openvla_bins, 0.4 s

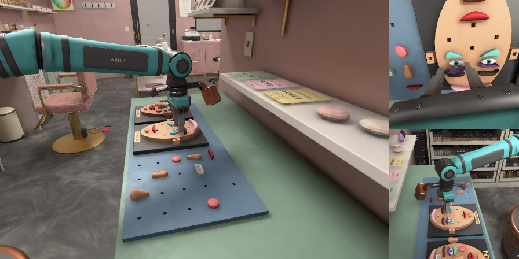R -59 -15 817, 0 90 43, -39 -40 83, 45. Camera 418, -1 -90 -43

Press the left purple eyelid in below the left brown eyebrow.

127 135 131 128 128 128 81
